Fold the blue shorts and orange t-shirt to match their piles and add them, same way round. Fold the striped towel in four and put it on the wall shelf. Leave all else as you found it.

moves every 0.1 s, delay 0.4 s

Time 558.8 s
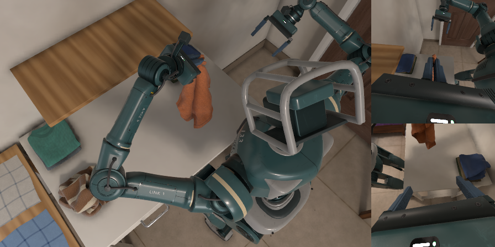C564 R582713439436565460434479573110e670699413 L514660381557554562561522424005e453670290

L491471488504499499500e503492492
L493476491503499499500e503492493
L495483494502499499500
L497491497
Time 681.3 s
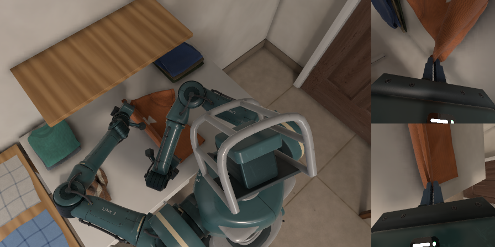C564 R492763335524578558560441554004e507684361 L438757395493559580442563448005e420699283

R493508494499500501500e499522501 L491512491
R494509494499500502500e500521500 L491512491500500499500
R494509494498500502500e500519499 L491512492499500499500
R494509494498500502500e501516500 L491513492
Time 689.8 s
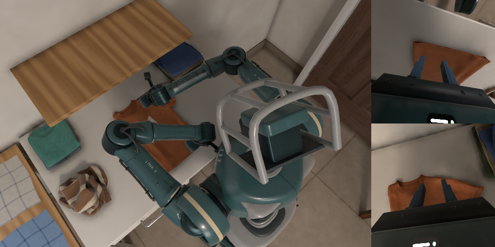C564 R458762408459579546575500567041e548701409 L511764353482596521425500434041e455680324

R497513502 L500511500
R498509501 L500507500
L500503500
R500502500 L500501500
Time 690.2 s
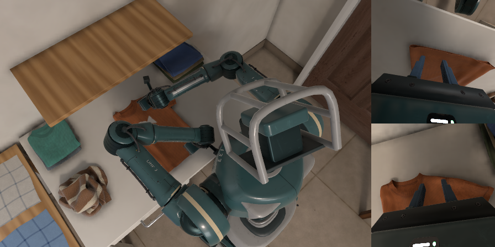C564 R457770409459579546575500567041e547706408 L511770353482596521426500433041e455684326

hold
R500500500
hold
hold
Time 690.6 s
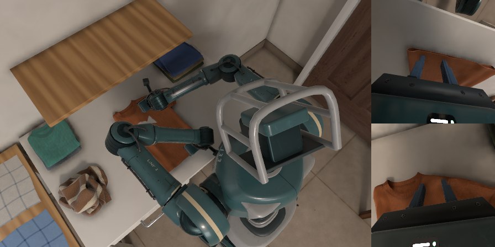C564 R456773409459579546574500567041e546707407 L511772353482596521426500433041e456685326

R500501500 L500501500
R500503501 L500503500
R500504501 L500503499
R499503500 L501503499
R499503500
R500503501 L500502500500500500497
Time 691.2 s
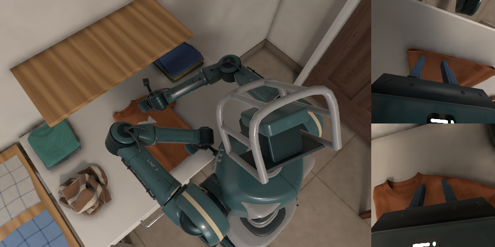C564 R456774409459579546575500567041e546708407 L511773353482596521426500433041e456686326

R500503501500500500497 L500503500500500500496
R499503501 L500503500
R499504500 L500503500500500500503
R500505500
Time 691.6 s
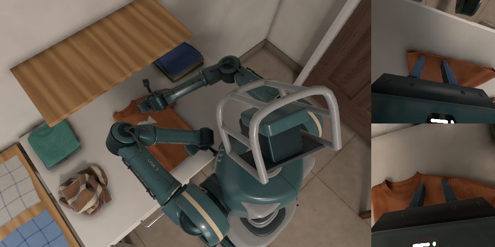C564 R456775410459579546574500567041e546709407 L511774353482596521426500433038e456687327

hold
R500504500
R500504500499499499503
hold
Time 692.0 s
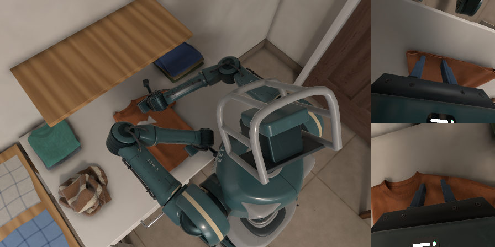C564 R455775410458578546575500567038e546709406 L511774353482596521426500433040e456687327

hold
R500504500500500499497
hold
hold
hold
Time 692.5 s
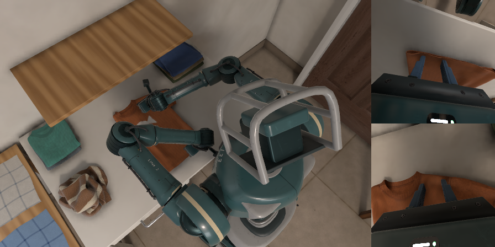C564 R455775410458579546574500567040e546709407 L511774353482596521426500433040e456687327

R500504500500500500497 L500503499499500500497
R500504499 L499502498
R500504499499500499497 L498502498500500500495
R499504498 L497503498
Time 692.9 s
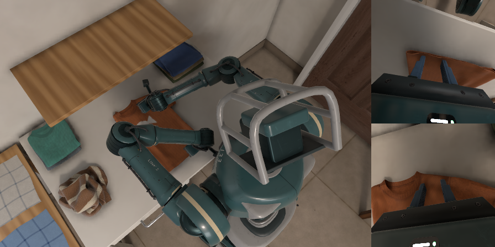C564 R455775410458579546574500567038e546709406 L511774353482596521426500433040e456687327

R498504498500500499497 L497503498500500500496
R498504497 L497502498
R498505497499500500496 L497502498499500500497
R498504497499500500500 L497503498
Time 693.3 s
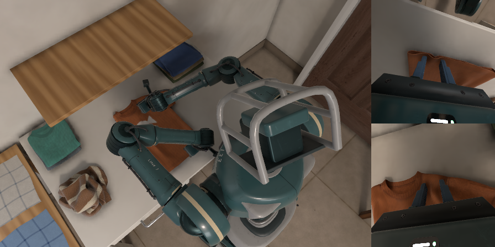C564 R455775410458579546574500567032e546709406 L511774353482596521426500433032e456687327

R499504498500500499497 L497503498499500500496
R498505498 L497502497
R498504498499500499496 L497503498500499500496
R498504497 L497503498
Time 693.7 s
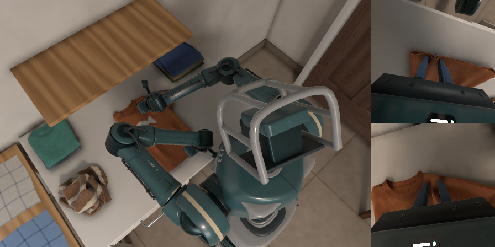C564 R454775409458578546574500567025e545709406 L510774352482596521426500433026e455687326

R499504498499500500496 L497503498500500500496
R498504497 L497503498
R498505498500500499493 L497502498499500500493
R498505497500499499493 L496503497499500500493
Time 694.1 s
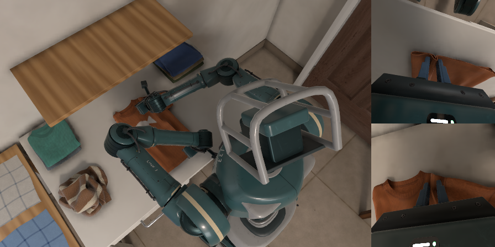C564 R453775408459579546574500567018e544710405 L510774351482596521426501433018e454687325

R499504498
R500504499499500500500
hold
R500505499
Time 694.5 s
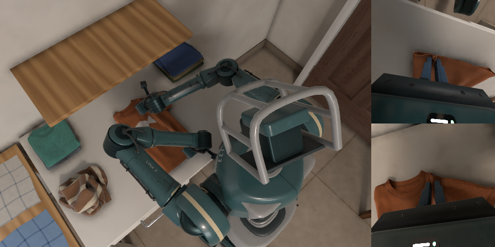C564 R453775408459578546574500567005e543710404 L509774350482596521426501433005e453686324

hold
R500504499 L498502499
hold
hold
